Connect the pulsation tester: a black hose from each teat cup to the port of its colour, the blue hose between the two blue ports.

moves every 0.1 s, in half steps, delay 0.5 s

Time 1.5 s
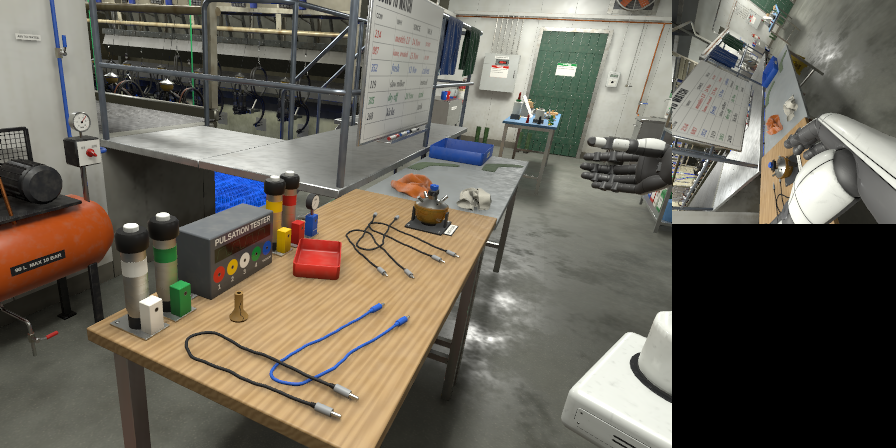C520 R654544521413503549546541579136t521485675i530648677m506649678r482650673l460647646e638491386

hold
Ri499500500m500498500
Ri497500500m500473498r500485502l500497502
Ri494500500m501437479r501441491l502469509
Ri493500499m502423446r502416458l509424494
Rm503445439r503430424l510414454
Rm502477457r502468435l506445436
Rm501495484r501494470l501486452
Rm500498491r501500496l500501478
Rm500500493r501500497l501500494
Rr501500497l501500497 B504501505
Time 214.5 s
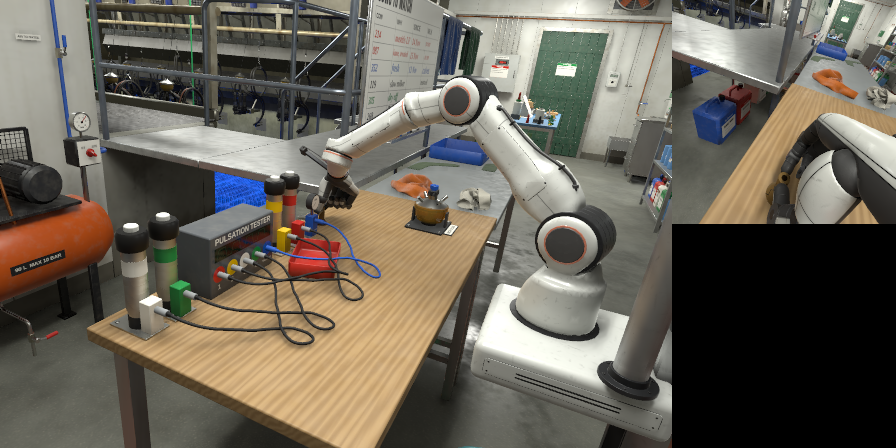C520 R494625608469594515545500590005t524546655i525583657m509562605r486557594l470555585e569518503

R502486499m500500496r500500496
R502474499i501493497m500500496r500501496l501501497
R502466499m500500496r500501496l500501497
R502460499m500500496r500501496l500501497
R502458499m500500496r499501496l500501497
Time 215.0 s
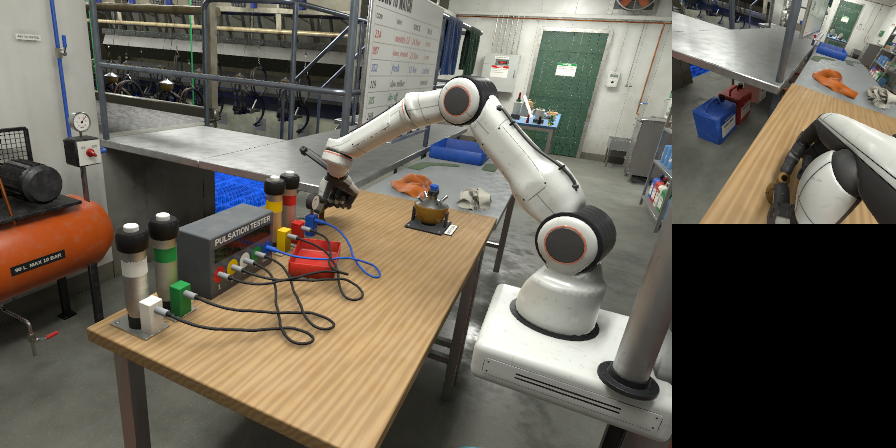C520 R494625608469594515545500590003t525547654i526581656m509562601r486557590l470556581e569518503

R503468496t501507497m500501496r499501497l500501497
R501480497
R502490499m500502498r500502498l500501498
hold
R502498499
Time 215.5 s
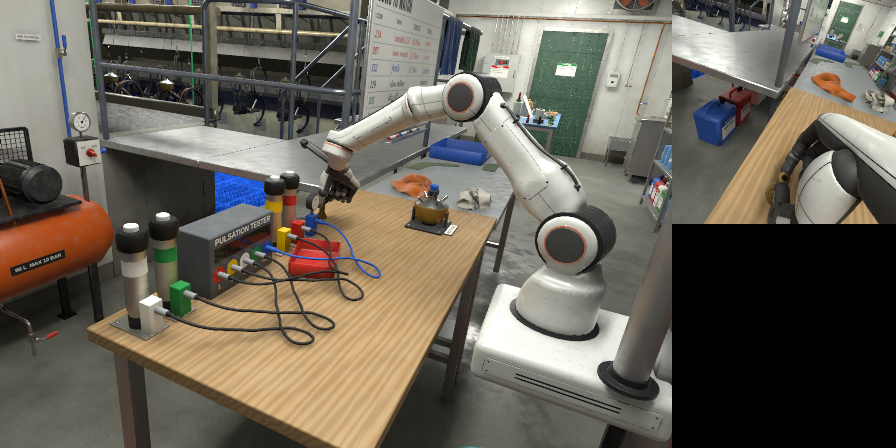C520 R494618608469594515545500590003t524547654i526581656m509562594r486558584l470558576e571516501

hold
R503496496
R511490483499502498500
R520482465499506498500
R533470442498512496500
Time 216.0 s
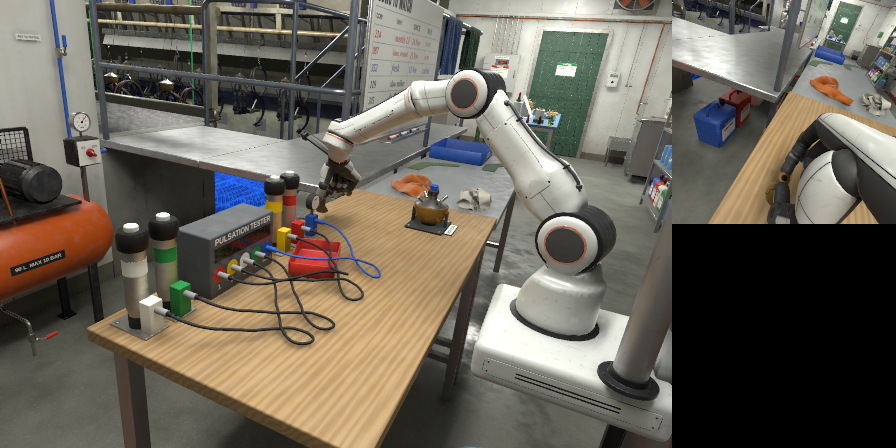C520 R494614608469594515545500590004t525547654i526581656m509564589r486560580l469560572e572514500

R546462423495518496500
R555454405496526497500
R561452395496534497500
R563450389496536497500
R563450387495536498500
R563450387496536497500
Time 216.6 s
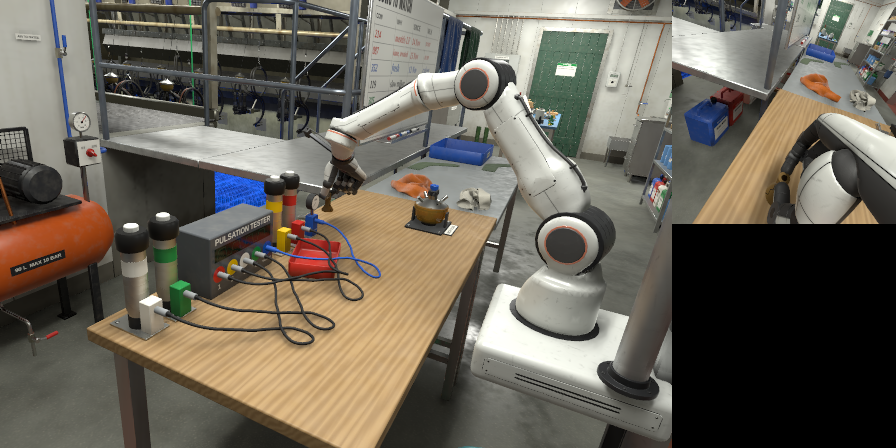C520 R499609599472595516550500586004t525547654i526581656m509564589r486560580l469560572e575509495

R561452386496534497500
R545456381496528497500
R528462374496522497500
R504472372496512497500
R484482367
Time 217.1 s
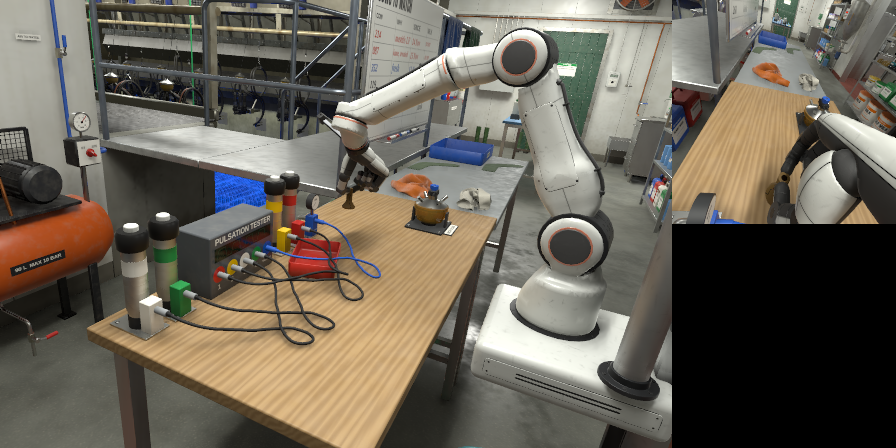C520 R514598574477595522572501570004t525547654i526581656m509564589r486560580l469560572e586496478

R463490371496496497500
R449496373496490497500
R442500377497488499500
R439502376496484502500
R438502379496482502500
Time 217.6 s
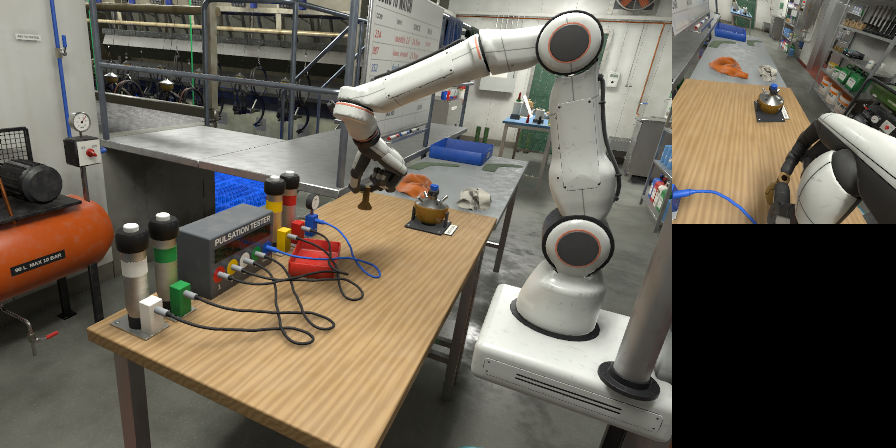C520 R523586538483595527586501551004t525547654i526581656m509564589r486560580l469560572e597489464

R438504379496480500500
R431512387496476502500
R421522394496474502500
R412534406496472502500
R404542417498472501500
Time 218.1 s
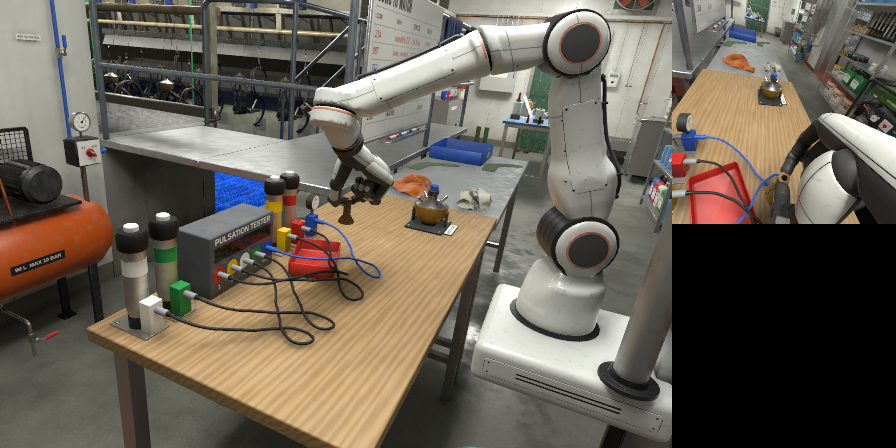C520 R509585505481595526580500560004t525547654i526581656m509564589r486560580l469560572e594489458

R397552427499470503500
R398558437500472504500
R399560444501474506500
R402564445501474506500
R424574458498480505500
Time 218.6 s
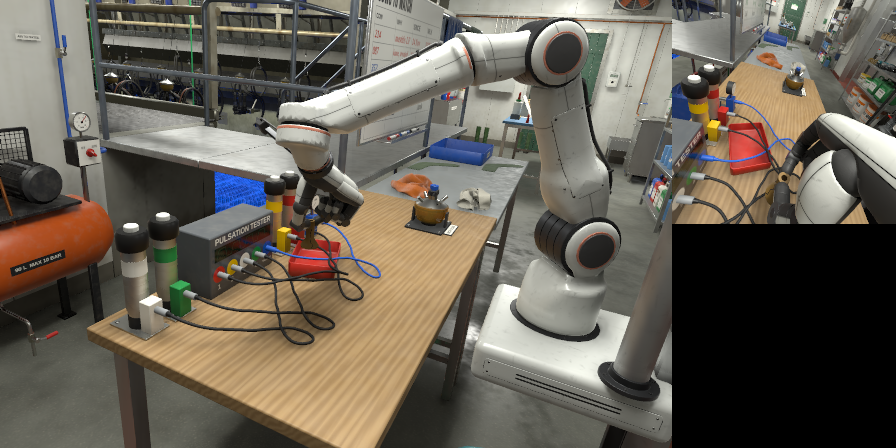C520 R487591477477595521565500576004t525547654i526581656m509564589r486560580l469560572e582494450

R452580473
R477566489
R494546496
R502522499
R503506501
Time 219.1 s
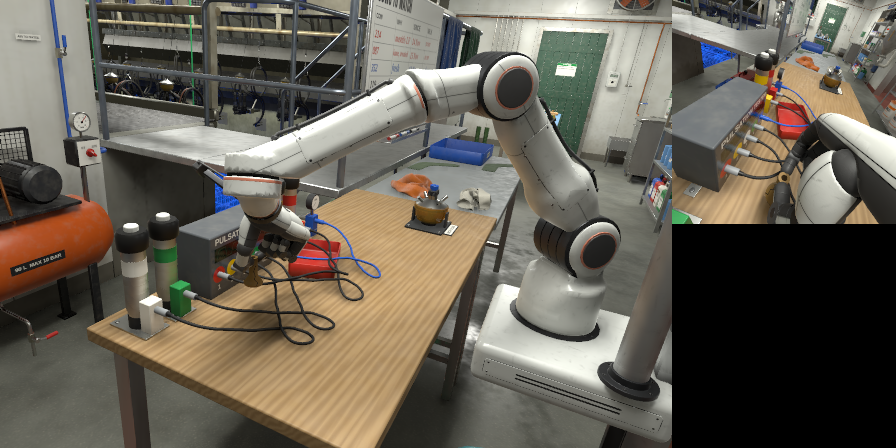C520 R460608460471594517547498588004t525547654i526581656m509564589r486560580l469560572e562508442

hold
hold
hold
hold
R504498503
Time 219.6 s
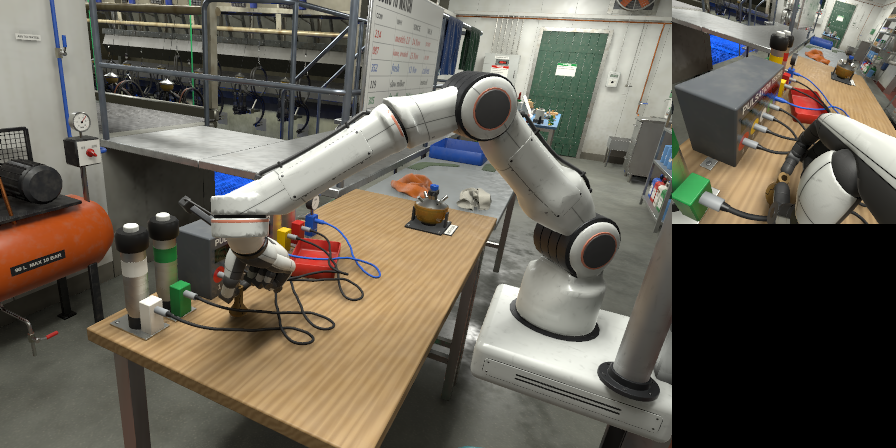C520 R456621458470594516545500589004t525547654i526581656m509564589r486560580l469560572e554516439

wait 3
R504502503
R505506504
R505508506
R505508506
R506510504
